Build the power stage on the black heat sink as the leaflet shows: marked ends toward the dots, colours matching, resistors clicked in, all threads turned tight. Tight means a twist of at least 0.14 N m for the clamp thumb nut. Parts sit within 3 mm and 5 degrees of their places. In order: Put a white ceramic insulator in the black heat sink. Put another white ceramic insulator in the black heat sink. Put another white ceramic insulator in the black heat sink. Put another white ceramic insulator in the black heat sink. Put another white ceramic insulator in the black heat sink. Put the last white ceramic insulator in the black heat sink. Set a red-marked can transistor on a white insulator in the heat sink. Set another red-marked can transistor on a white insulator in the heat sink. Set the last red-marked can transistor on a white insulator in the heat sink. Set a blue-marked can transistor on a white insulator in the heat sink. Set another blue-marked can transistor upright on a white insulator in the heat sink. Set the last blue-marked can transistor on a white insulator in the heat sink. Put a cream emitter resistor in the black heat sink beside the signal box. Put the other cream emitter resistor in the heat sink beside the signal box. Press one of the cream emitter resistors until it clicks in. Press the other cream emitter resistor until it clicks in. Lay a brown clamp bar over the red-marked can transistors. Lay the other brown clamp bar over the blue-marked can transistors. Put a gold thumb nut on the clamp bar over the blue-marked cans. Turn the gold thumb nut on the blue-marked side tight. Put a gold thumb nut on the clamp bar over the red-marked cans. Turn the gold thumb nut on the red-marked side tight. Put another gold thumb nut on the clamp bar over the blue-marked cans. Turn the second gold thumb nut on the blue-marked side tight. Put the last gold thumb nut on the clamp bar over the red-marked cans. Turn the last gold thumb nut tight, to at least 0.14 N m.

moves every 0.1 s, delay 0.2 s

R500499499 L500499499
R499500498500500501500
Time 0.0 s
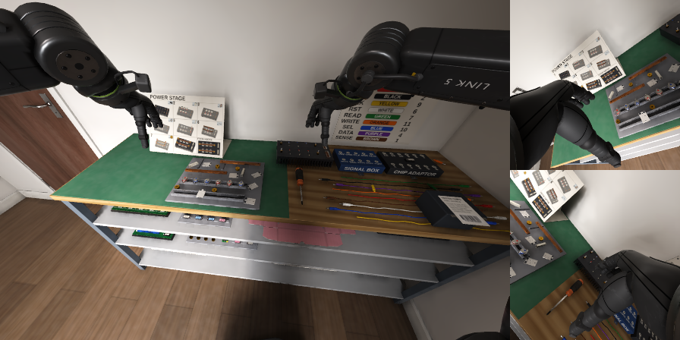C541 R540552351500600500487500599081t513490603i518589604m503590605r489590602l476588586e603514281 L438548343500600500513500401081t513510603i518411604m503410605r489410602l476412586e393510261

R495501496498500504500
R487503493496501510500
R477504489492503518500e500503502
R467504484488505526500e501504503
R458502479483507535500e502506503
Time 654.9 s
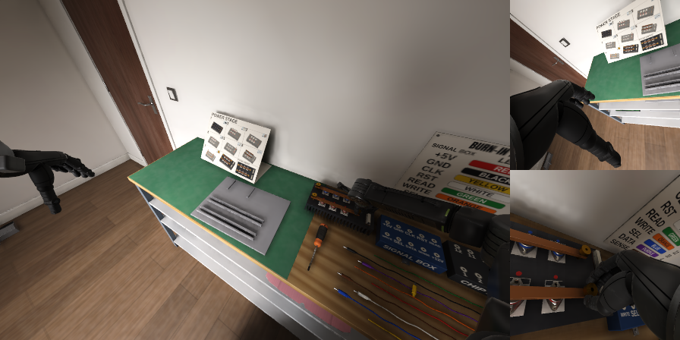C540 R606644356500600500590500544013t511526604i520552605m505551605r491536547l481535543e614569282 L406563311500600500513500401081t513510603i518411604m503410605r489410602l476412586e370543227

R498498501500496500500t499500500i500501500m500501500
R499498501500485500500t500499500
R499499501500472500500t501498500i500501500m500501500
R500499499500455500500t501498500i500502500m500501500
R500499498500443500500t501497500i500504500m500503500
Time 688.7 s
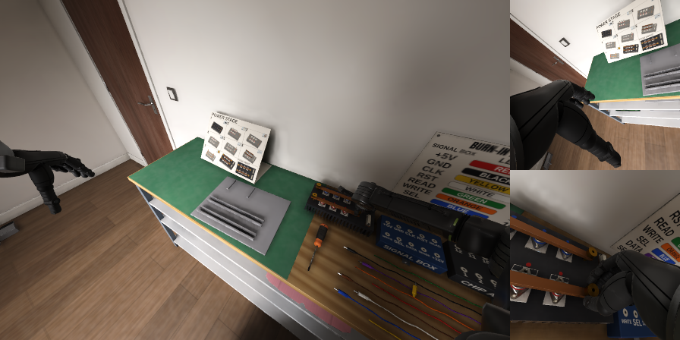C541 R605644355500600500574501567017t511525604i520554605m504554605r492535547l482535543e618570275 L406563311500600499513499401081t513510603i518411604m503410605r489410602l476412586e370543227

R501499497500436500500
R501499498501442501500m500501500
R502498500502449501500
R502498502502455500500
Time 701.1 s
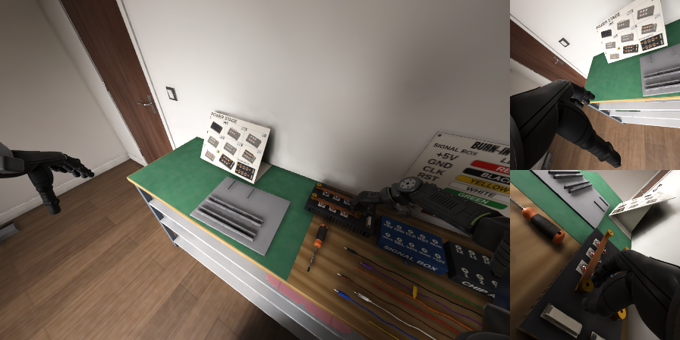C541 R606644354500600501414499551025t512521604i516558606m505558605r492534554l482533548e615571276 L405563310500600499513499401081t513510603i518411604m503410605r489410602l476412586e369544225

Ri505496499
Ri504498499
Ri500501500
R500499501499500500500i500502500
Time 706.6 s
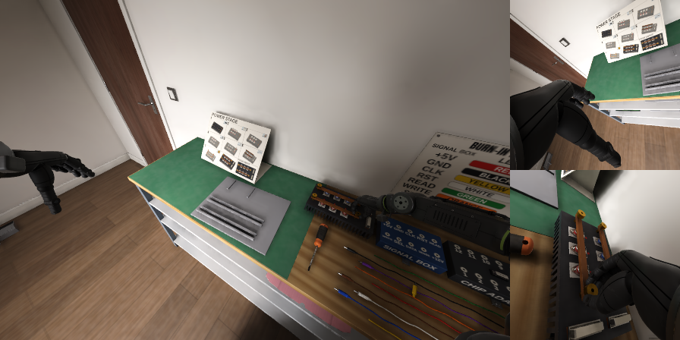C540 R605644352500600500464500593012t512526604i520551605m505551605r491536547l482535542e623564267 L406563311500600500513500401081t513510603i518411604m503410605r489410602l476412586e371543227

R501499499500521500500
R501499500500525500500
R501499500500522501500
R501499500501514501500t505520492i497490496
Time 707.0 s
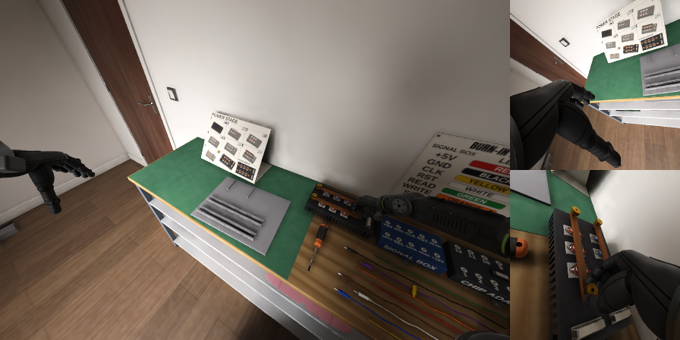C541 R605644352500600500478500598012t512527604i521551605m505551605r491536547l482535542e623564266 L406563311500600500513499401081t513510603i518411604m503410605r489410602l476412586e371543227

R502499500501507500500t505523491i497489496
R502499500500503500500
Rt506523491
hold
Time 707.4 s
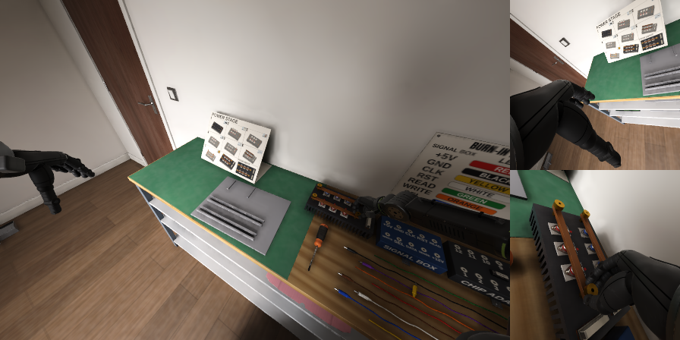C540 R605644352500600500494499600012t511526604i521551605m505551605r491536547l482535542e623564266 L406563311500600500513500401081t513510603i518411604m503410605r489410602l476412586e371543227

R501499500500502500500
R501499499500509500500
R501499499500517500500e499499503
R501499500500523500500
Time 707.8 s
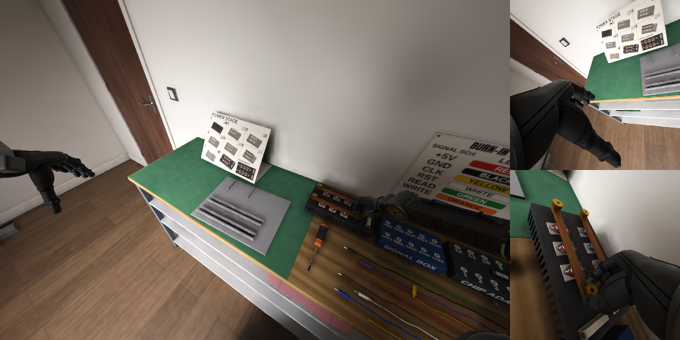C540 R605644352500600500496500600012t512526604i521551605m505551605r491536547l482535542e623564266 L406563311500600500513500401081t513510603i518411604m503410605r489410602l476412586e371543227

R501499500501525500500
R501499500501519500500
Rt508524490
hold
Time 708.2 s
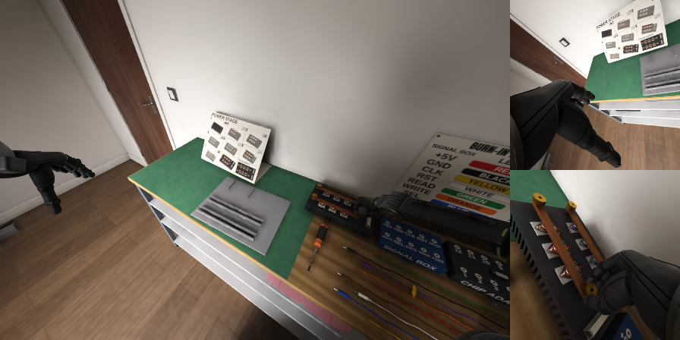C540 R605644352500600500520500598012t510526604i521551605m505551605r491536547l482535542e623564267 L406564311500600500513500401081t513510603i518411604m503410605r489410602l476412586e371543227

hold
hold
hold
R498499500500510500500t508524490i497488495m500492496
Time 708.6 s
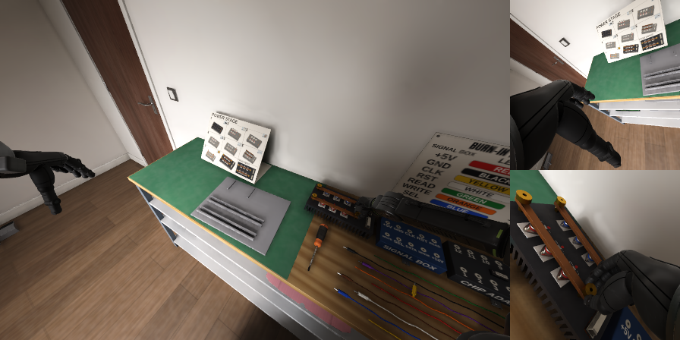C540 R605644353500600501526499597011t511526604i521551605m505549604r491536547l482535542e622565267 L406563311500600500513500401081t513510603i518411604m503410605r489410602l476412586e370543227

R498499500500519500500
R498499500500518500500
hold
Rt511524489
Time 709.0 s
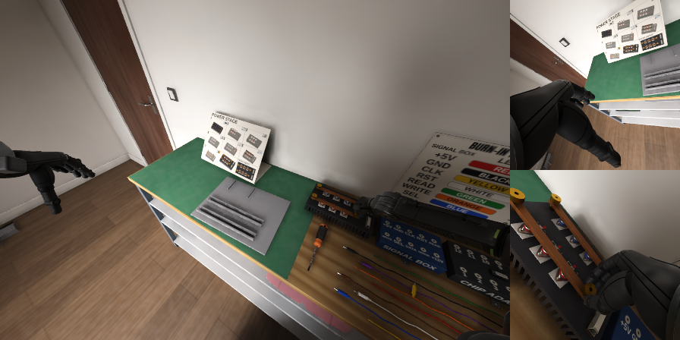C540 R605644353500600500537500593011t510526604i520551605m505549604r491536547l482535542e622566269 L406563311500600500513500401081t513510603i518411604m503410605r489410602l476412586e370543227

hold
hold
R498499500500499501500t510519493i498491496m499494497
R498499500500497501500t503507499i499497499m500498499
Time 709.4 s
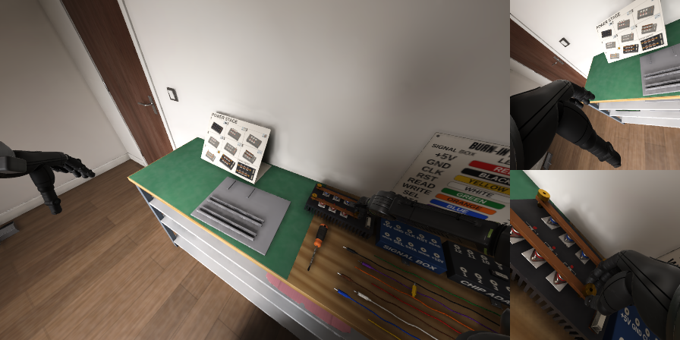C540 R605644353500600500543499590011t509527603i520551605m505549604r491536547l482535542e621566269 L406563311500600500513500401081t513510603i518411604m503410605r489410602l476412586e370543227

R498499500500490500500t500499500i500501500m500501500
R498499500500482500500t500499500i500501500
R498500498499469500500t501499500i500502500m500501500
R498500498499460500500t501499500i500503500m500502500
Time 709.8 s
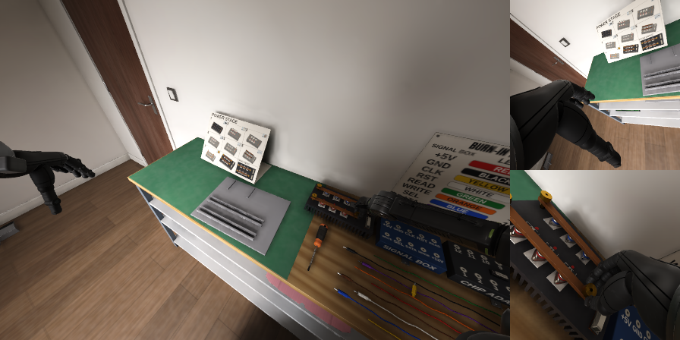C540 R605644353500600500537500593014t508525604i521552605m505550604r491536547l482535542e622565268 L406563311500600500513500401081t513510603i518411604m503410605r489410602l476412586e370543227

R499499498500467500500t501496500i500505500m500505500r500499501l500499501
Rt502496500m500505500r500498503l501498502
R500498499t503497500m500505500r500499505l500499503
Rm500502500r500499504l501498504
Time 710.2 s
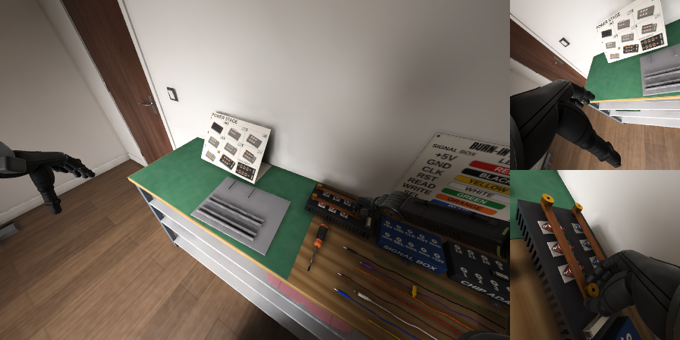C541 R604645352500600499499501600021t509522604i521556605m505555605r492535547l482535543e623564266 L406563311500600500513500401081t513510603i518411604m503410605r489410602l476412586e370543227

Ri499501500l500499505
Rr500500502
Rt501504501i500496501m500496501r500500504l500500503
hold
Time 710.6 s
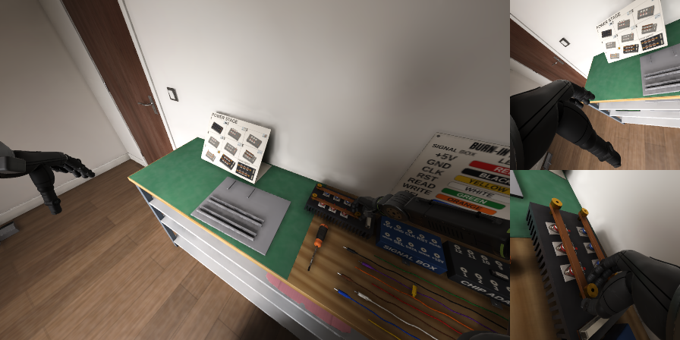C541 R605644352500600500496500600025t512520604i520558605m505558605r492534552l482533548e623564266 L406563311500600500513500401081t513510603i518411604m503410605r489410602l476412586e370543227

Ri500495500m500496500r500500502
Rt500505500i500493500m500494500
Rt500505500i500497500
Rt500502499i500498499m500499499
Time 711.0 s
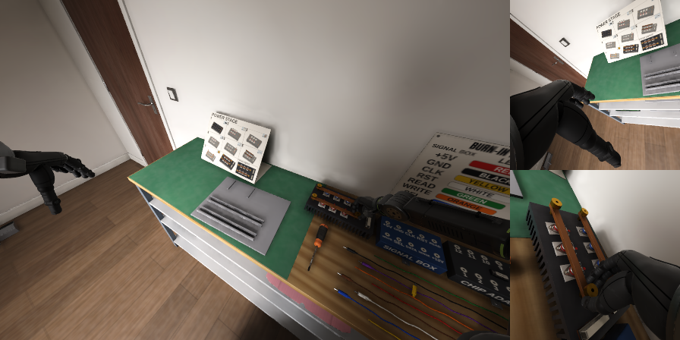C541 R605644352500600500496500600018t513524605i520554606m505554605r492534555l482533550e623564266 L406563311500600500513500401081t513510603i518411604m503410605r489410602l476412586e370543227

Rt501511496i498494497m500496497r500500499l500500499
Rt502518493i498490496m500493496r500500497l501500498
R500499499500505500500t502518494m500492497
R500499499500513500500l501501498
